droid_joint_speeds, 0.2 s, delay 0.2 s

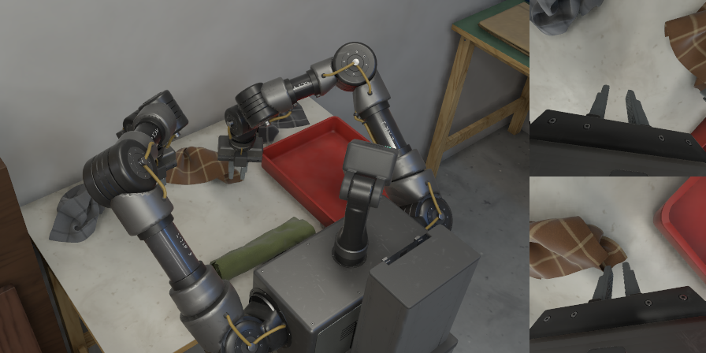R joints 131 8 -118 100 -62 28 36, 525 -75 36, 13 0 -99, -57 -82 -8, 19. L joints 141 14 -128 94 -64 47 -17, 523 169 112, 0 0 -100, -2 -100 0, 30. Torso joints 455. Base. Camera -474 658 1212, 56 -46 -69, -61 -79 3

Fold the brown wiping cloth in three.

[0.04, 0.05, 0.13, 0.34, -0.08, -0.48, 0.90, 0.76, 0.00, 0.00, -0.01, -0.02, 0.00, 0.01, -0.02, 0.72, 0.000, 0.000, 0.000, 0.00]
